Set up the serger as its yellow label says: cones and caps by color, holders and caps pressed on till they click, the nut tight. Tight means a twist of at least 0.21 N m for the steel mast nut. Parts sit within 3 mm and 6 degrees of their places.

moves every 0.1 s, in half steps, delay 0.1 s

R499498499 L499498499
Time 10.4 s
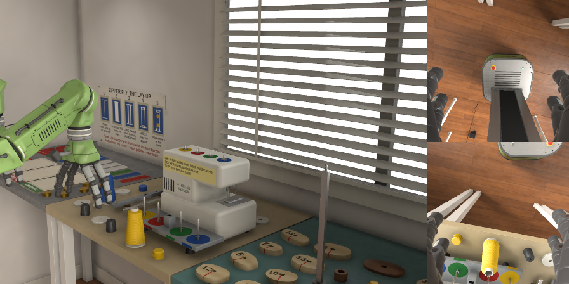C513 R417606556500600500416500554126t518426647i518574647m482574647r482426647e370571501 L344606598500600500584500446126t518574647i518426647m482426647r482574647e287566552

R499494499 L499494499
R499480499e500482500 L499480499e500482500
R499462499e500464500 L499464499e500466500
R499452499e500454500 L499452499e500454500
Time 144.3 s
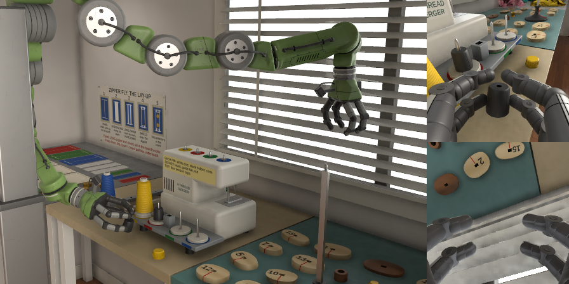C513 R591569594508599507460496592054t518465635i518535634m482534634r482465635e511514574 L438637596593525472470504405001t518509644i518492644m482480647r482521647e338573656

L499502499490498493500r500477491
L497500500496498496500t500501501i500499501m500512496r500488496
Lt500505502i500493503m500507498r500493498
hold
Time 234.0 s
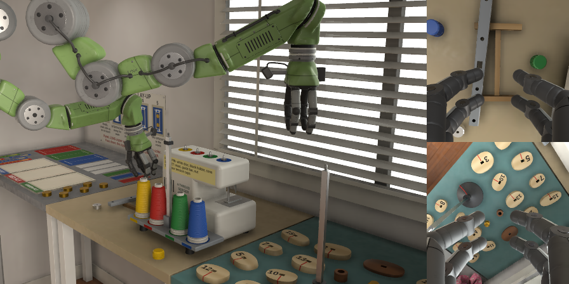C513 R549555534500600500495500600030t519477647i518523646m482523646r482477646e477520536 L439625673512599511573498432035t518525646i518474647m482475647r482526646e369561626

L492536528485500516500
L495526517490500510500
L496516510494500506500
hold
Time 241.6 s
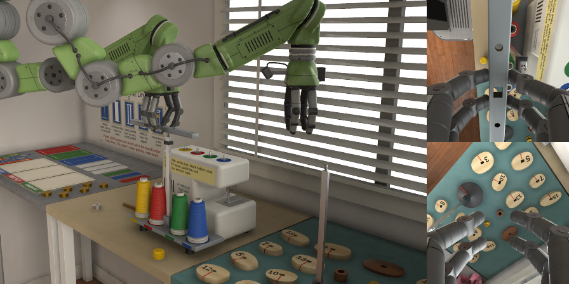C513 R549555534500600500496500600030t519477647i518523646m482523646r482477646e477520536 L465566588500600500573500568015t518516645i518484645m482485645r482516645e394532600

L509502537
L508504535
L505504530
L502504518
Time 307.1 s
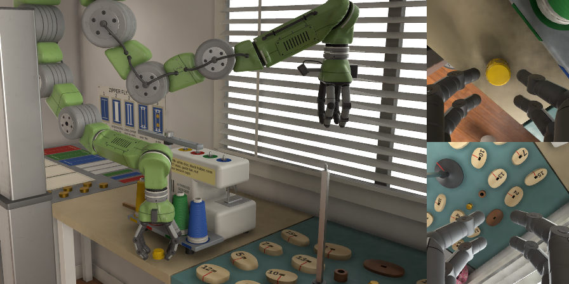C513 R573555555500600500496500600030t519477647i518523646m482523646r482477646e500518558 L463646561500600500600500497043t518530646i518471647m482471647r482529646e403566607

hold
L496502502t500498500i500503500m500503500r500498500
L497504503t500492500i500509500m500508500r500492500
L497504503t500489500i500512500m500512500r500489500
Lt500489500i500512500m500512500r500489500
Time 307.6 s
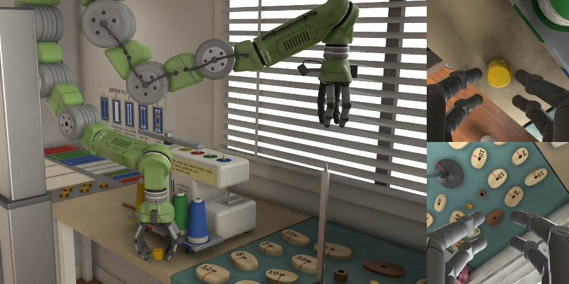C513 R573555555500600500496500600030t519477647i518523646m482523646r482477646e500518558 L463647562500600500600500497030t518523646i518477647m482477647r482523646e403567607

L497500500t500499500i500503499m500502499r500498500
Lt500494497i500512495m500508496r500492496
Lt500487494i500522490m500516492r500484492
L497500500t500482492i500526488m500521490r500479490
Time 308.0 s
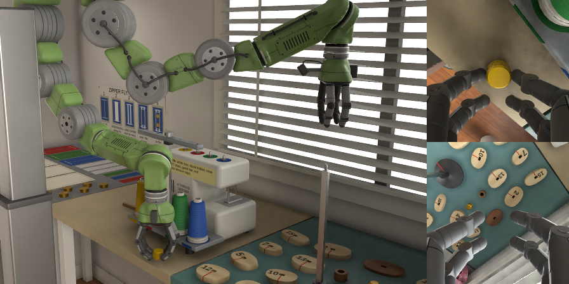C513 R573555555500600500496500600030t519477647i518523646m482523646r482477646e500518558 L463647562500600500600500497026t518522646i518480646m482487643r482513643e402567607

Lt500483493i500524489m500515493r500485493
Lt500481493i500526489m500510496r500490496
L497494500r500491497
L497490500
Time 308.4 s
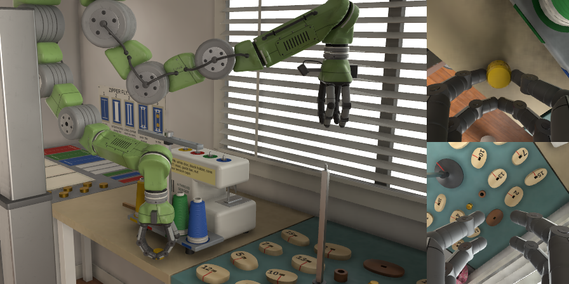C513 R573555555500600500496500600030t519477647i518523646m482523646r482477646e500518558 L463647562500600500600500497025t518521646i518480646m482495641r482506641e402567607

L497484500
L496478502
L492466506499500499500
L488456510494500497500
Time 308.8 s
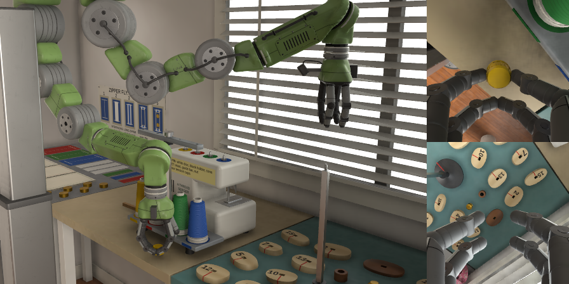C513 R573555555500600500496500600030t519477647i518523646m482523646r482477646e500518558 L463642562501600499600499497025t518521646i518480646m482495641r482506641e401567608

L474450525489498495500
L462440538483494492500
L451432547478494491500
L448424547477494489500
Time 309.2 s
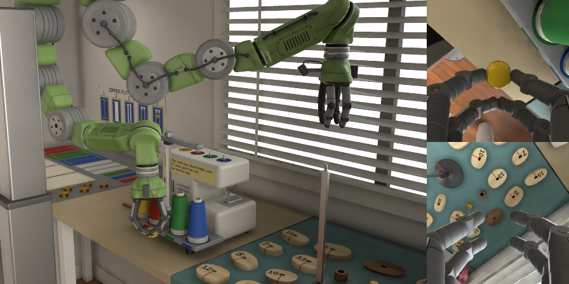C513 R573555555500600500496500600030t519477647i518523646m482523646r482477646e500518558 L456629569507599487600493501025t518521646i518480646m482495641r482506641e387571620

L456414541478492491500
L466406531481492494500
L475402521484492496500
L484400517486492498500
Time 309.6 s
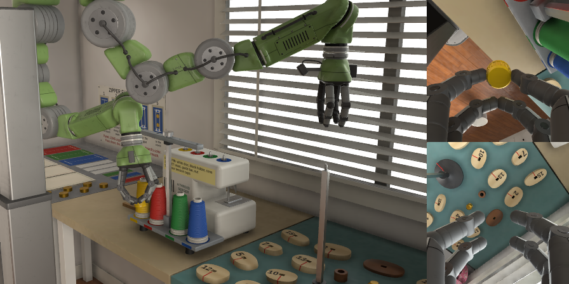C513 R573555555500600500496500600030t519477647i518523646m482523646r482477646e500518558 L448609576514595473599488508025t518521646i518480646m482495641r482506641e375570629

L492398514489494498500
L498396514490494499500
L508396515490492502500
L518398516490492502500
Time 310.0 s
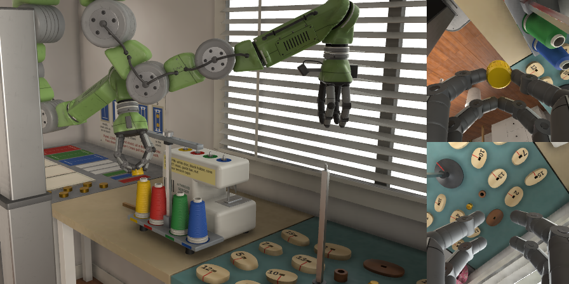C513 R573555555500600500496500600030t519477647i518523646m482523646r482477646e500518558 L448587579517593466598488515025t518521646i518480646m482495641r482506641e376565629

L532402519492492503500
L539408523495492506500
L549418530496490507500
L556430539499488507500
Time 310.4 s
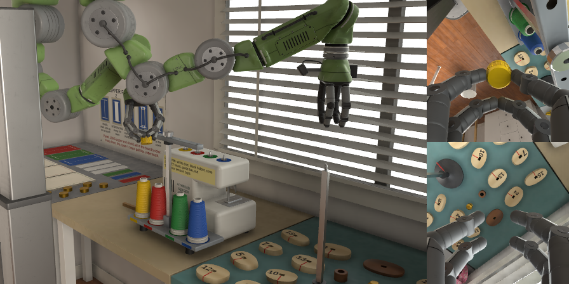C513 R573555555500600500496500600030t519477647i518523646m482523646r482477646e500518558 L457567584516591462597492522025t518521646i518480646m482495641r482506641e387555626

L561450549502488507500
L563472559505490510500
L560498570507488510500
L555518579512486511500
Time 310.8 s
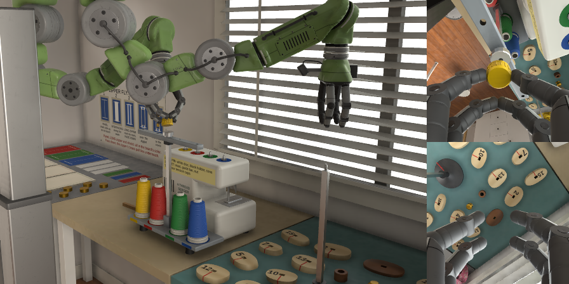C513 R573555555500600500496500600030t519477647i518523646m482523646r482477646e500518558 L471561597512593466595499530025t518521646i518480646m482495641r482506641e399543628

L545534583516488509500
L534544584519488509500
L521550583522488509500
L511552579523488508500
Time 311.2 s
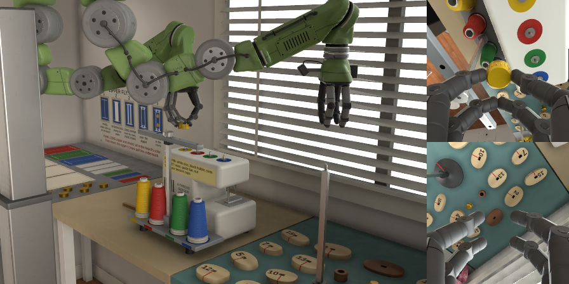C513 R573555555500600500496500600030t519477647i518523646m482523646r482477646e500518558 L480569615506598479592503538025t518521646i518480646m482495641r482506641e405540631

L502550571523488508500
L496546557521490506500
L494538544520492505500
L493530531516494504500
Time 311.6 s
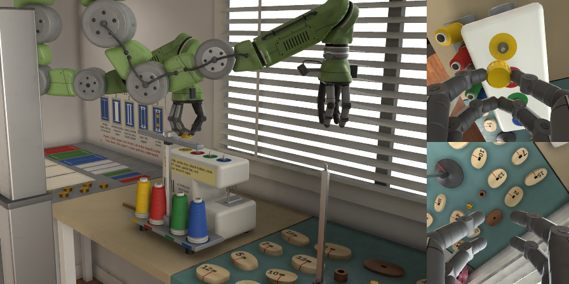C513 R573555555500600500496500600030t519477647i518523646m482523646r482477646e500518558 L480580629502600494589501545025t518521646i518480646m482495641r482506641e406542632

L494518519511496502500
L493510510507498501500
L495504506
L496502502
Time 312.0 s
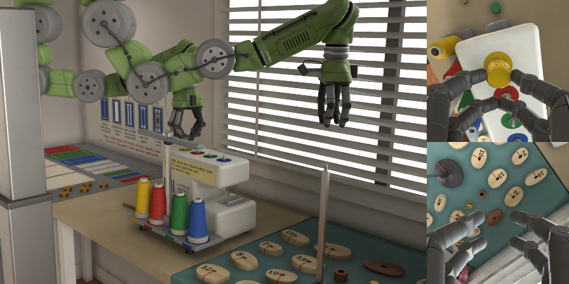C513 R573555555500600500496500600030t519477647i518523646m482523646r482477646e500518558 L479583632500600500588500547025t518521646i518480646m482495641r482506641e405543632

hold
hold
L496500499t500476490i500532486m500516492r500484492
L496504499t500463479i500549468m500532476r500468476
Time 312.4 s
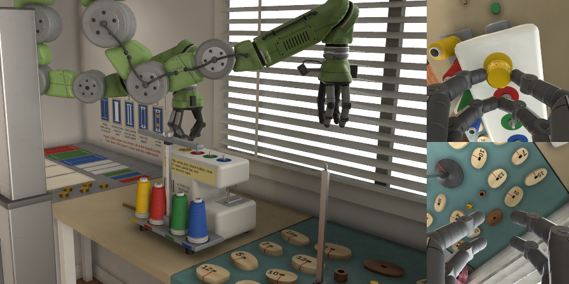C513 R573555555500600500496500600030t519477647i518523646m482523646r482477646e500518558 L479583632500600500588500547024t518521646i518480646m482495641r482506641e405544632

L496510499t500456469i500557452m500541462r500459463
L496514499i500558450r500459462
L497516500t500455468i500559449m500541461r500459462
L497518500t501457470
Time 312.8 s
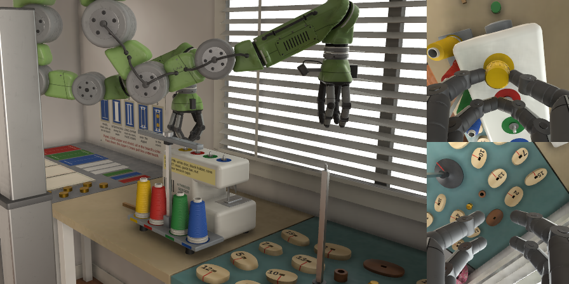C513 R573555555500600500496500600030t519477647i518523646m482523646r482477646e500518558 L479586631500600500588500547023t518518644i518479646m482496640r482504640e405546632

L497518500
L494518500
L494518500
L494522500
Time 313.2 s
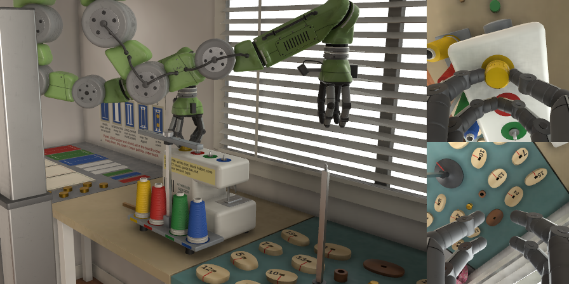C513 R573555555500600500496500600030t519477647i518523646m482523646r482477646e500518558 L480589631501600500588499547023t520518644i518480645m482496640r482504640e405548632

L493524502
L493528502
L493530502
L493530502
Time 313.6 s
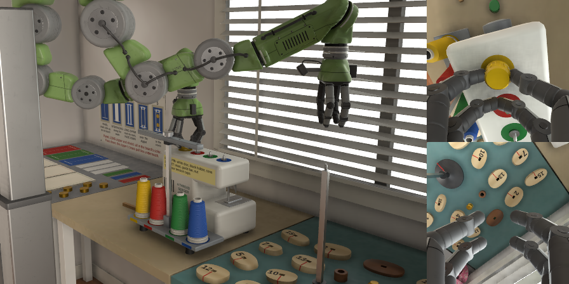C513 R573554555500600500496500600030t519477647i518523646m482523646r482477646e500518558 L480589631501600501588499547023t520518644i518480644m482496640r482504640e405548632

hold
hold
hold
L494514500499500501500t499476489i500537482m500525484r500475484
L497504500500500500500t500501500i500501501m500501500r500499500
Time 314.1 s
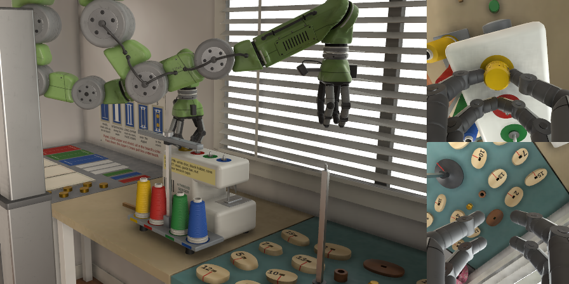C513 R573555555500600500496500600030t519477647i518523646m482523646r482477646e500518558 L480589631501600501588499547023t520518643i518479644m482496640r482504640e406548632

L497502500i500500501m500499500r500501500
L496500499t500501500i500499500
L494496500t500501499m500499499r500501499
L494492500t500502500i500500499m500499500r500501500
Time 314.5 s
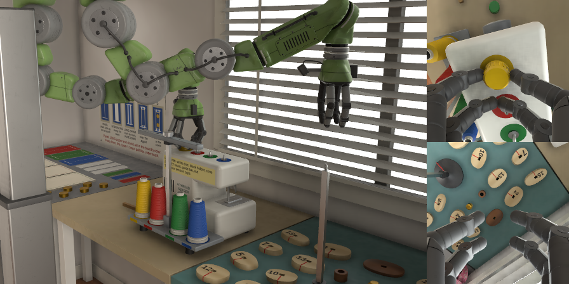C513 R573555555500600500496500600030t519477647i518523646m482523646r482477646e500518558 L480589631500600501588499547028t520520644i518476646m482493641r482507641e405548632

L497486500t500510501i500492500m500486503r500515503
L497478500t499514503i500490501m500480504r500519504
L493466504t499510502m500481504r500519504
L488456510500498500500t499503502i500497501m500487503r500513503
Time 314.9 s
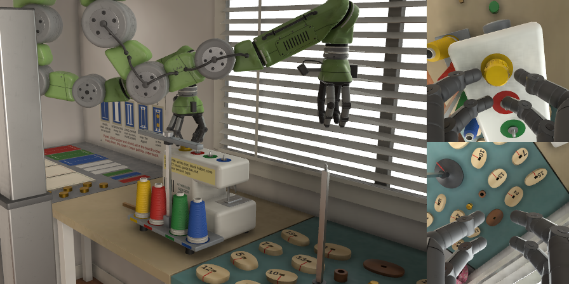C513 R573555555500600500497500600030t519477647i518523646m482523646r482477646e500518558 L480586631501600501588499547046t519532646i518469646m482480644r482521644e405545632

L478462526501494499500t499498501i500501501
L465478544500492497500m500496501
L452500560499490499500r500502500
L447520568500488500500i500501500
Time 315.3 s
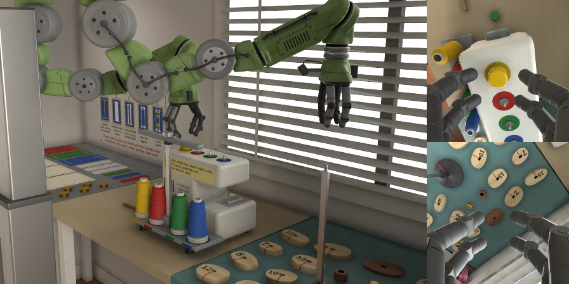C513 R573555555500600500496500600030t519477647i518523646m482523646r482477646e500518558 L475579638503600501586497551047t518531647i518468647m482470647r482530647e399543634

L446542570500488500500r500501500e454524514
L448560567500486500500
L458578557500486500500
L467590543501488501500
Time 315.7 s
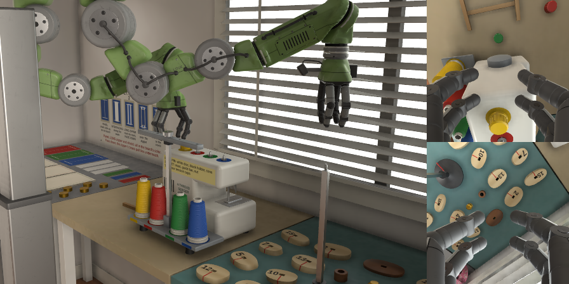C513 R573554555500600500496500600030t519477647i518523646m482523646r482477646e500518558 L464590653503600501580497559046t518531647i518469647m482470647r482531646e389551637

L478598532500490503500
L487602523499492501500
L492604514500492500500
L496602507500492500500
